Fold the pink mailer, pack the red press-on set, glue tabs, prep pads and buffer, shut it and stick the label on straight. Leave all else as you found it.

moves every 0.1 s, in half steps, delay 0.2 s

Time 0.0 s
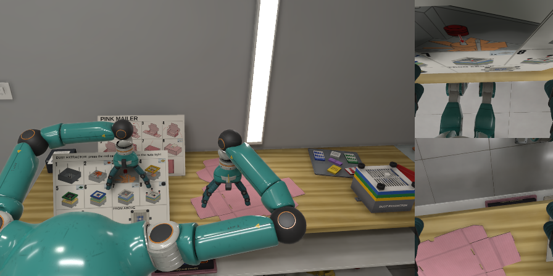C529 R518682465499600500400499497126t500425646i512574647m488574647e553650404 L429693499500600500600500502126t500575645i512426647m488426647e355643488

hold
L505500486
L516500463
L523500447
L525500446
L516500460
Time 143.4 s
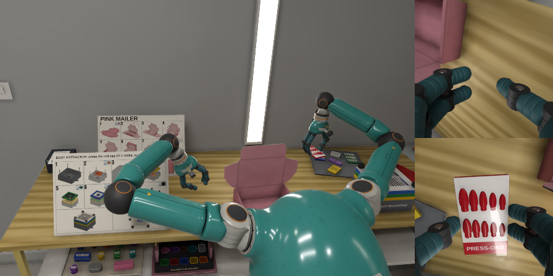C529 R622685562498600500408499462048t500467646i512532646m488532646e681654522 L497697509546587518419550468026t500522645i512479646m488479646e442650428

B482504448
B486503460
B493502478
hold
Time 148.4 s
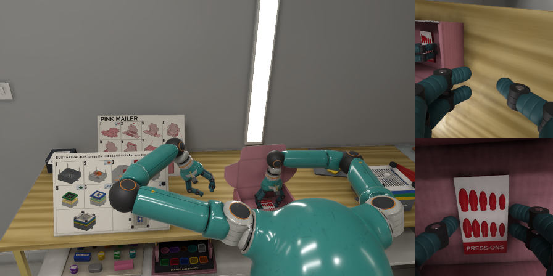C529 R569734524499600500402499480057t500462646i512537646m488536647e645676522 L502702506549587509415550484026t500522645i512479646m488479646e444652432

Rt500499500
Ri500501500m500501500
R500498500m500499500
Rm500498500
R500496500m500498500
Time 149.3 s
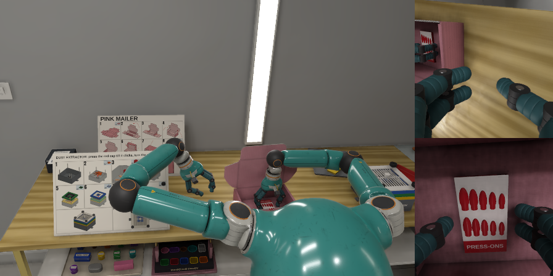C529 R569733524499600500402499480065t500458646i512540646m488541647e645676522 L502702506549587509415550484026t500522645i512479646m488479646e444652432

R509414503500502500500t500506500i500496500m500496500
R530414507500504500500t500502500i500498500m500499500
R558424512503508500500t500499500i500501500
R579436519503512500500e572460484
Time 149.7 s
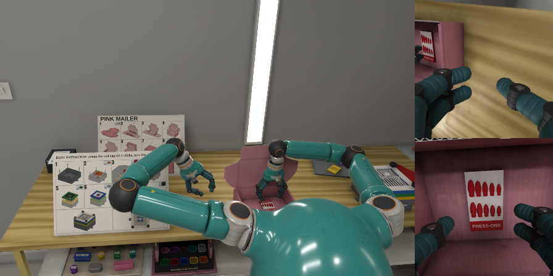C529 R570719525499600500402499481062t500460646i512539646m488540647e646669522 L502702506549587509415550484026t500522645i512479646m488479646e444652432

R589442520503514500500i500501500e578462478
R592446520503514497500
R591446521504514499500
R592446523503514500500
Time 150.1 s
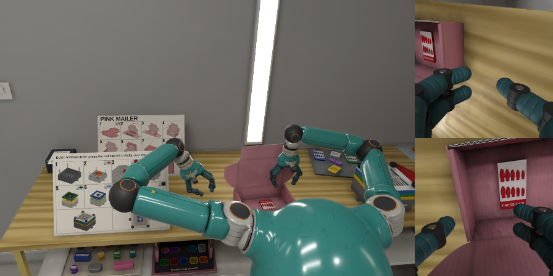C529 R588703529499600503401499490062t500460646i512539646m488539647e664659517 L502702506549587509415550484026t500522645i512479646m488479646e444652432

R594448521501512499500e572458455
R592458529503514497500e564460454
R590470543504520499500e556482460 L500500500
R586492558507524498500e542500471
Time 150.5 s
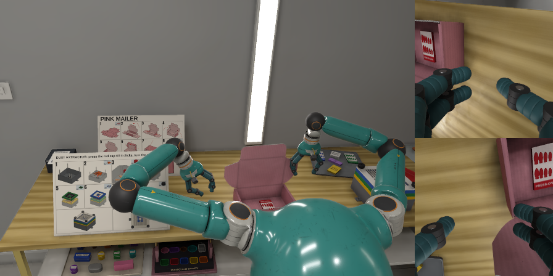C529 R606692533499600505400499498062t500460646i512539646m488540647e676654510 L502702506549587509415550484026t500522645i512479646m488479646e444652432

R576512571507524498500
R567528577507526498500
R563534578507526498500
R562534580507526498500
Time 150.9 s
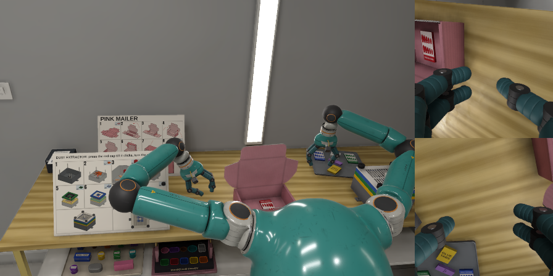C529 R626690548501600509401499517062t500460646i512539646m488540647e687653503 L502702506549587509415550484026t500522645i512479646m488479646e444652432

R563534581508528497500
R562536580508526497500
R562534580508526500500
R562534580508526500500e486514514
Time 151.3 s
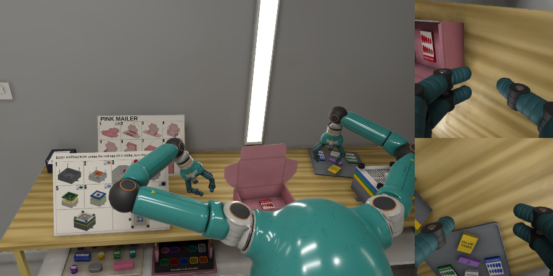C529 R640698566504599514407499537062t500460646i512539646m488540647e687658504 L502702506549587509415550484026t500522645i512479646m488479646e444652432

R562534580510526498500e480510517
R562534580508526497500e473518522
R560532581508526497500e461524529
R555532576508524500500
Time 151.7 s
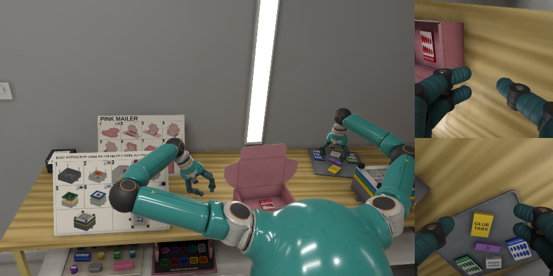C529 R652705581507598517415497552062t500460646i512539646m488540647e684660507 L502702506549587509415550484026t500522645i512479646m488479646e444652432

R548528566508522500500
R532516545506516500500
R512506520
R500500506
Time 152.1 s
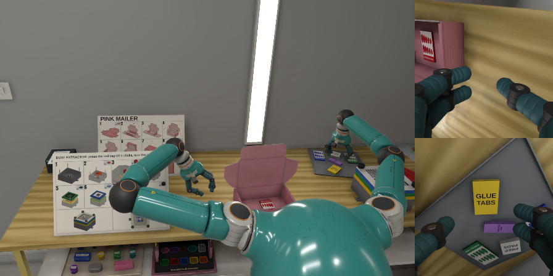C529 R664711598511597521426494567062t500460646i512539646m488540647e675665513 L502702506549587509415550484026t500522645i512479646m488479646e444652432

R499500501501500499500
hold
R500512503
R502536507
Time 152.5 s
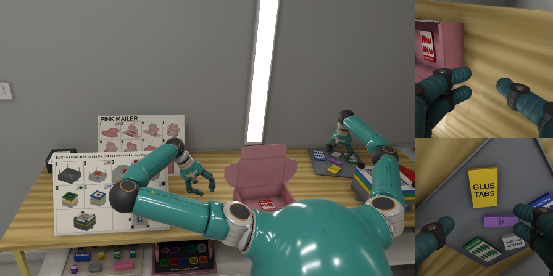C529 R666712600512597521428494569062t500460646i512539646m488540647e672665514 L502702506549587509415550484026t500522645i512479646m488479646e444652432

R503558511500498500500
R503572514
R504568513
R502554507
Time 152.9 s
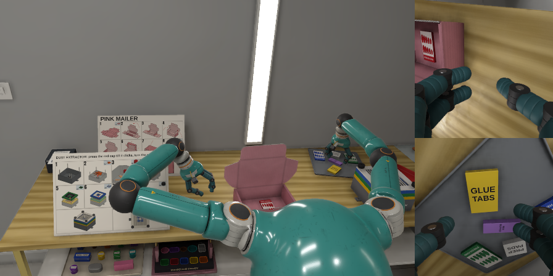C529 R666721602512597521428494569062t500460646i512539646m488540647e670671516 L502702506549587509415550484026t500522645i512479646m488479646e444652432

R501540501
R500532500
R500522500
R500510500
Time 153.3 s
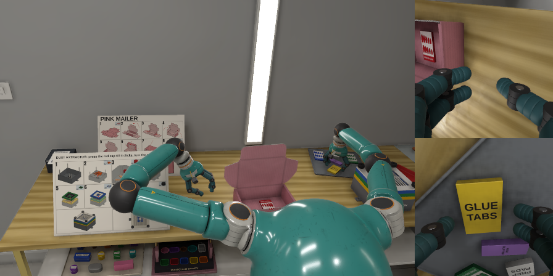C529 R667733603512597521428494569062t500460646i512539646m488540647e669676516 L502702506549587509415550484026t500522645i512479646m488479646e444652432

hold
R500510500
hold
R500508500
R500502500
R500500500t500509500i500492500m500492500
Rt500512500i500488500m500488500
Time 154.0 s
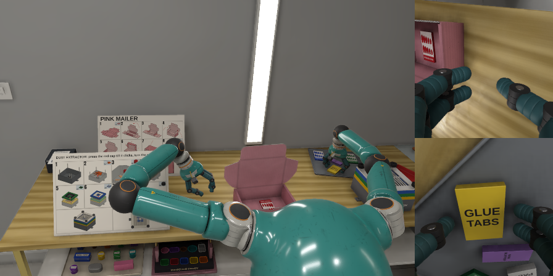C529 R667733603513597521428494569063t500459645i512539646m488540647e669676516 L502702506549587509415550484026t500522645i512479646m488479646e444652432

R500500500t500512500i500488500m500488500
Rt500502500i500498500m500498500
Rt500506499i500495500m500496499
R500500500t500509498i500493499m500494499
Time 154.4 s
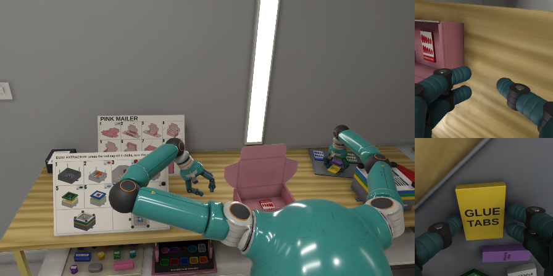C529 R667733603512597521428494569044t500469646i512530646m488530647e669676516 L502702506549587509415550484026t500522645i512479646m488479646e444652432

R500484497
R498458493t500509498i500491498m500494499
R496434490i500489498m500495499e515460490
R494422483t500505499i500492499m500497500
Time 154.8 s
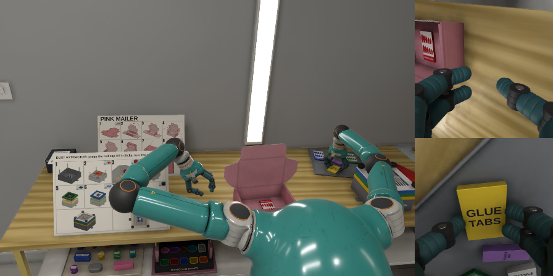C529 R667731603512597521428494569038t500472645i512530647m488525646e670674516 L502702506549587509415550484026t500522645i512479646m488479646e444652432

R485422472500496500500
R470432457500490500500
R455444443499484499500i500492498m500498499
R443458430499480499500
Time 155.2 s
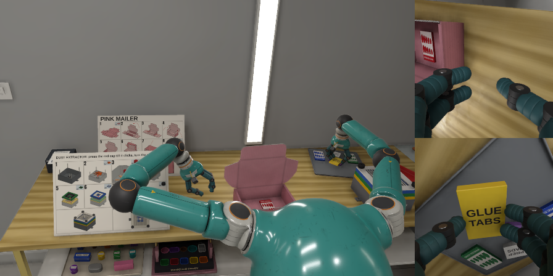C529 R665716599512597522427493568038t500472645i512529647m488525646e675667513 L502702506549587509415550484026t500522645i512479646m488479646e444652432

R435466426500478500500t500507498i500491498m500497499
R434470424500478500500t500508498i500491498
R434472424497478500500t500509498m500496499e521476479
R434472424497478500500e515480484
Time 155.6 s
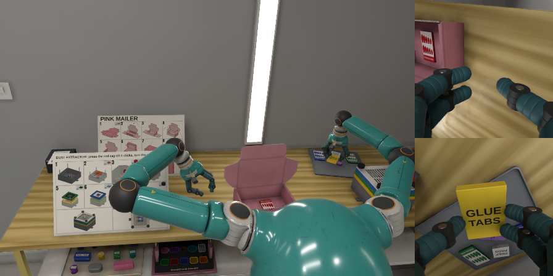C529 R652705582509597524417494555038t500472645i512529647m488525646e687662505 L502702506549587509415550484026t500522645i512479646m488479646e444652432

R435472423497478500500i500490498e513486487
R434470424497478500500e506484491
R434474424497478500500e499482496
R434470424499478499500e494484500
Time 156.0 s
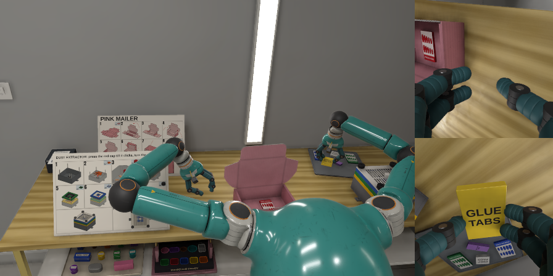C529 R638699565506597525409495541038t500472645i512529647m488525646e689657502 L502702506549587509415550484026t500522645i512479646m488479646e444651432

R434468424500478500500
R433472423499478499500
R434472424497478500500
R434472427497478500500
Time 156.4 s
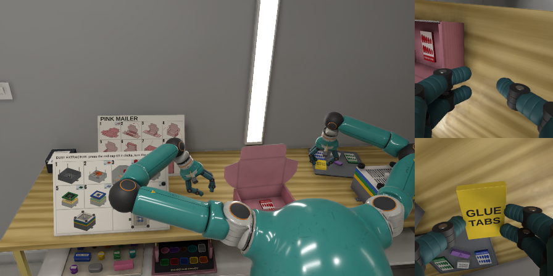C529 R623693548503597526403496525038t500472645i512529647m488525646e687654503 L502702506549587509415550484026t500522645i512479646m488479646e444652432

R428478430499478499500
R421490437500478500500t500506499i500492499m500498500e449480526
R416512457500478500500
R413536480497480500500i500492498
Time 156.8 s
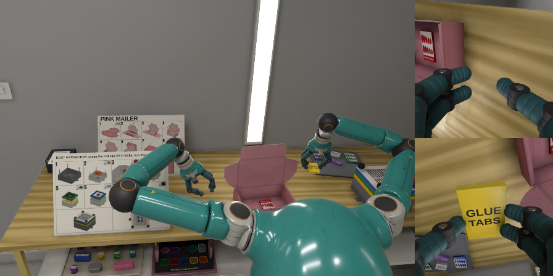C529 R610688534500597525401498510038t500472645i512529647m488525646e682651506 L502702506549587509415550484026t500522645i512479646m488479646e444652432

R412554498497482500500m500498499
R414560508500484500500
R415562510500484500500
R417562511500484500500t500508498i500492498
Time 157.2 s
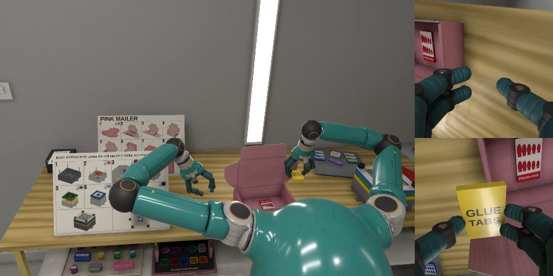C529 R592694528497597524400499495038t500471646i512529647m488525646e667653514 L502702506549587509415550484026t500522645i512479646m488479646e444652432

R422556511500486500500t500509498i500491498m500497499
R434548508500488500500m500496499e442522513
R453534505501490501500e463510506
Re486508503
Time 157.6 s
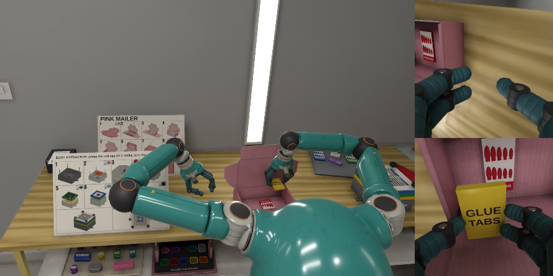C529 R572709530495597523401499483038t500472646i512529647m488525646e648661521 L502702506549587509415550484026t500522645i512479646m488479646e444652432

Rt500506499i500493499m500498500
hold
Ri500493498
R500502500t500506498i500492498
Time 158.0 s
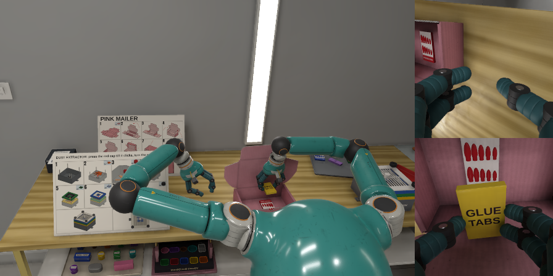C529 R568712531494597524402499480038t500472646i512529647m488525646e646662521 L502702506549587509415550484026t500522645i512479646m488479646e444653432

hold
R499502501
R500502500
R500502500
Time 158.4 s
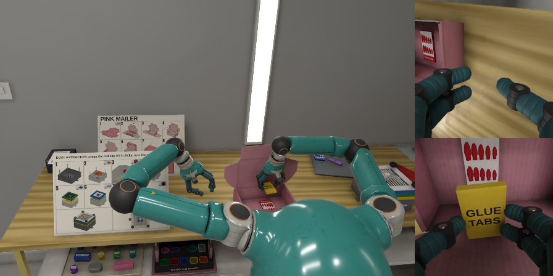C529 R568712531494597524402499480038t500472645i512529647m488525646e646662521 L502702506549587509415550484026t500522645i512479646m488479646e444653432

hold
hold
R500528500
R500556500
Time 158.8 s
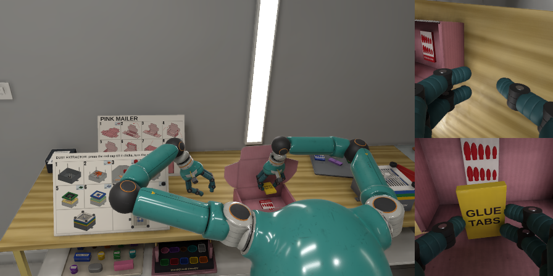C529 R568712531494597524402499480038t500472645i512529647m488525646e646662521 L502702506549587509415550484026t500522645i512479646m488479646e444653432

R500570500500502500500
R500570500
R499556499e500526500
R500538500e503514500
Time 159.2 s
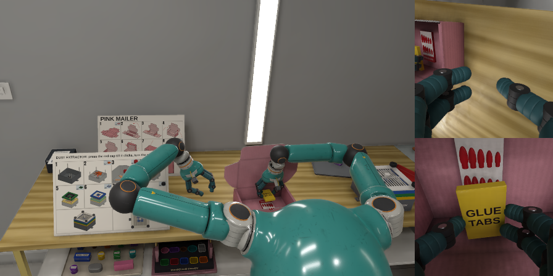C529 R568726531495597524402499481038t500472645i512529647m488525646e646670522 L502702506549587509415550484026t500522645i512479646m488479646e444653432

R500518500
Rt500504499i500494499m500499500
Rt500502500i500498500m500500501
Rt500499500i500501500m500501501
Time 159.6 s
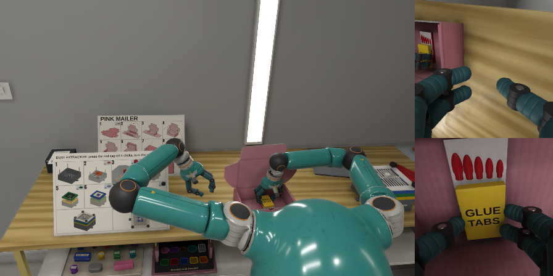C529 R567730531494597524402498481038t500471645i512529647m488524646e646672522 L502702506549587509415550484026t500522645i512479646m488479646e444652432

Rt500498500i500503500m500503501
Rt500497500i500504500m500505501
Rt500496500i500505500m500506501
Rt500495500i500505500m500513501
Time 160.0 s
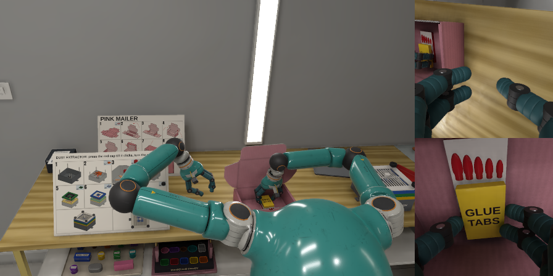C529 R567730531494597524402498481042t500469646i512531647m488525646e646672522 L502702506549587509415550484026t500522645i512479646m488479646e444652432

R503504500499500499500m500513501
Rm500511501
Rm500504500
Rt500499500m500498500
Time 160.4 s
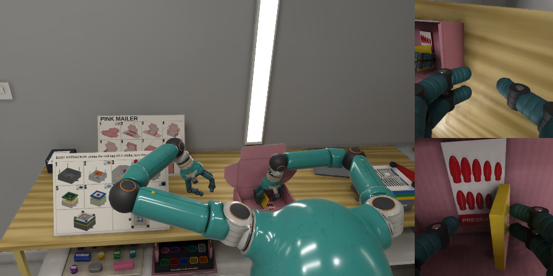C529 R568731531494597524402499481056t500464646i512536647m488538647e646672522 L502702506549587509415550484026t500522645i512479646m488479646e444652432

R500498500
R500496500
R500494500
R500490500
